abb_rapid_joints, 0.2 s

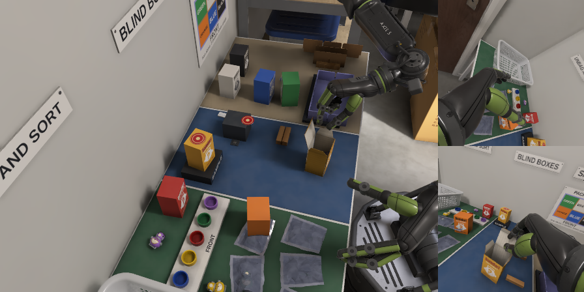R joints 96 32 -108 137 19 -96 133, 458 -60 150, 51 27 -82, 85 -32 42, 3, tips 15 34 125, 15 60 126, 6 43 74, -10 40 66, -21 39 60. L joints 32 35 -13 134 10 -94 134, 528 256 257, 87 -44 -22, -36 -87 33, 96, tips 15 12 123, 21 -106 124, 4 -106 125, -13 -107 122, -28 -104 102. Torso joints 353. Base. Camera 731 529 789, -1 -66 -75, -99 10 -7
T_ROB_R: MoveAbsJ [96.0,32.5,-108.0,136.6,18.6,-95.6,133.0], vmax, fine, tool0;
T_ROB_R: g_MoveTo 3.3;
T_ROB_R: Set_thumb [15.0,33.5,124.8];
T_ROB_R: Set_index [15.5,60.4,125.7];
T_ROB_R: Set_middle [6.4,43.2,74.2];
T_ROB_R: Set_ring [-10.0,39.8,66.0];
T_ROB_R: Set_little [-21.4,39.3,59.6];
T_ROB_L: MoveAbsJ [32.2,34.6,-13.2,134.0,9.8,-94.2,134.3], vmax, fine, tool0;
T_ROB_L: g_MoveTo 96.0;
T_ROB_L: Set_thumb [15.0,12.0,123.1];
T_ROB_L: Set_index [21.1,-105.6,124.2];
T_ROB_L: Set_middle [4.0,-106.2,125.3];
T_ROB_L: Set_ring [-12.6,-106.9,121.5];
T_ROB_L: Set_little [-28.2,-104.4,102.2];
Set_torso [352.5];
Set_base [0.0,0.0,0.0];

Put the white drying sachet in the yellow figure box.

T_ROB_R: MoveAbsJ [99.8,37.6,-109.5,136.4,20.8,-86.0,125.1], vmax, fine, tool0;
T_ROB_R: Set_thumb [14.9,33.6,124.8];
T_ROB_R: Set_index [15.3,60.0,124.9];
T_ROB_R: Set_middle [6.4,43.2,74.0];
T_ROB_R: Set_ring [-10.0,39.9,65.7];
T_ROB_R: Set_little [-21.1,39.3,59.6];
T_ROB_L: MoveAbsJ [32.3,34.5,-13.2,134.0,9.8,-94.4,134.3], vmax, fine, tool0;
Set_base [-0.1,0.2,0.0];
